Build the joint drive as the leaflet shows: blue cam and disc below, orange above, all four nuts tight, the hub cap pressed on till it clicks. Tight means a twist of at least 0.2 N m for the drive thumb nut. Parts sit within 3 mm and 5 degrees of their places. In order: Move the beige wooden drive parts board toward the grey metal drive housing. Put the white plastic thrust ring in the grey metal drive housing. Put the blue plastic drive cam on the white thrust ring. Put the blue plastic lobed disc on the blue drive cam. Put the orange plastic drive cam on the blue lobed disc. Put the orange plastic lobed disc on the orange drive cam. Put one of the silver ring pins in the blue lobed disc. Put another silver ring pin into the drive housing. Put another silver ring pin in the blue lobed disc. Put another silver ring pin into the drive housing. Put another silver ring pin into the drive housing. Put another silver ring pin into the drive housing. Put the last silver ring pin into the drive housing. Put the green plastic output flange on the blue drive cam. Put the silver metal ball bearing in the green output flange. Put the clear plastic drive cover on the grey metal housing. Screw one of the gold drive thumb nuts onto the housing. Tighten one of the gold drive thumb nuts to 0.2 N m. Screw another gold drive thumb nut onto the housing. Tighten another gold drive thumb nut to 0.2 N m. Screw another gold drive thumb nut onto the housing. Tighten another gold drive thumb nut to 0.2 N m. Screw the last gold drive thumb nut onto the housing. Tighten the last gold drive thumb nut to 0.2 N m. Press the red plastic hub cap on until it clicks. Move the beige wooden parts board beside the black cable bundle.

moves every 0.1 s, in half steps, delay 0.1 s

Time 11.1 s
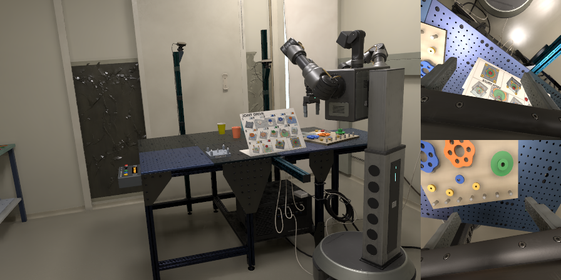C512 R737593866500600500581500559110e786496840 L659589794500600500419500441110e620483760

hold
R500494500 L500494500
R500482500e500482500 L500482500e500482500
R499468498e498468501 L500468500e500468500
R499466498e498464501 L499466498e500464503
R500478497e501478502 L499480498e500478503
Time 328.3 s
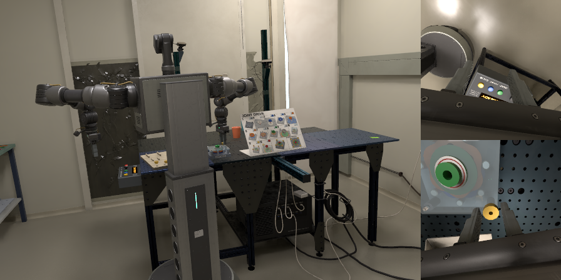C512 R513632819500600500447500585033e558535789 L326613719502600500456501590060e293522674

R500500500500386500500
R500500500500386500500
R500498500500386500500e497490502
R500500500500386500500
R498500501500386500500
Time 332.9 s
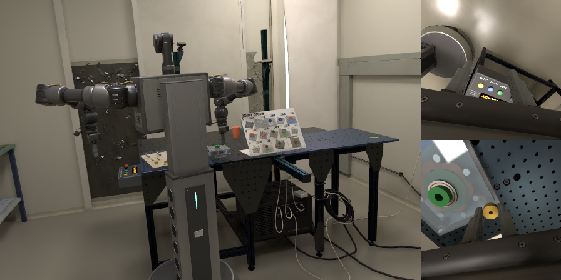C512 R514632819501600500512500599025e558536789 L326613719502600500456501590060e293521674

R497500500501614502500
R497500500500614500500
R497500500500614500500
R498500501500612500500
R498500501501614502500
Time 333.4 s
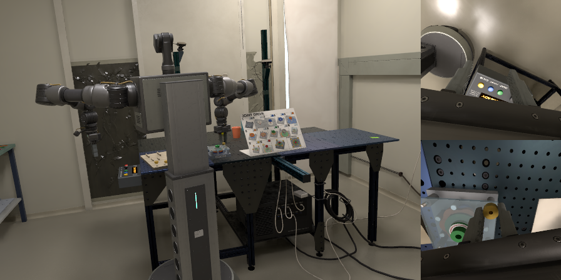C512 R513632819501600500592500540025e558538788 L326613719502600500456501590060e293521674

R498500501503604500500
R498500501500562500500
R498500501500522500500
hold
hold
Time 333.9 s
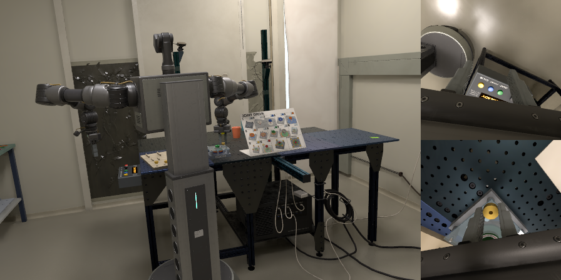C512 R513632819500600500596500472025e559540788 L326613719502600500456501590060e293521674

R498500501500500500515
R498500501500498500509e500494500
Re500494500
hold
R500500500500490500500
R502498499500450500500
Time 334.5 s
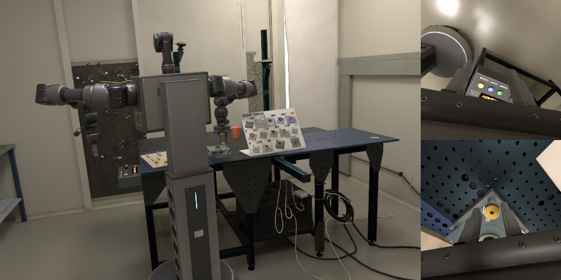C512 R513632819500600500596500473033e558539788 L326614719502600500456501590060e293521674

R502498499500410500500
R500500500500390500500
R500500500500386500500e498486504
R500500500500386500500
R500498500500384500500
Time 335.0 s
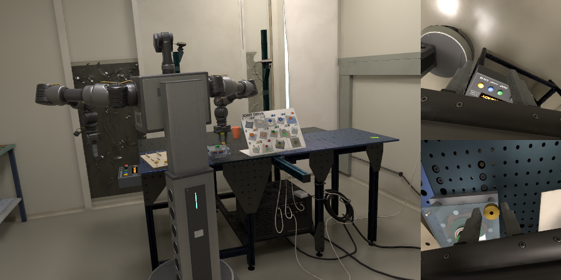C512 R513632819500600500589500545033e558538788 L326613719502600500456501590060e293521674

R499498498500386500500
R502500499500386500500
R500502500500386500500
R500500500500386500500e497488502
R500498500500388500500
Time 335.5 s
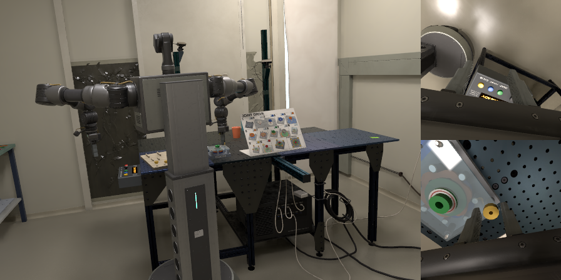C512 R513632819500600500506500600033e558536788 L326613719502600500456501590060e293521674

R500498500500386500500
R500500500500384500500
R500500500500386500500
R500500500500386500500e495488506
R500500500500386500500
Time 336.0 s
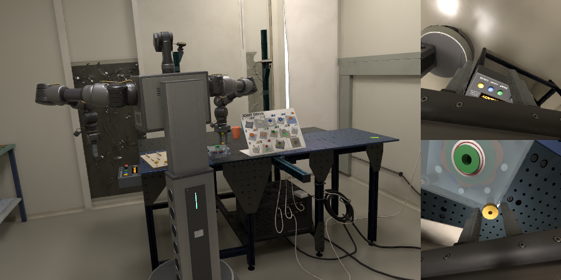C512 R513632819500600500417500556033e557534789 L326614719502600500456501590060e293521674

R500498500500386500500
R500498500500386500500
R502500499500386500500
R500500500500398500500
R500500500500436500500
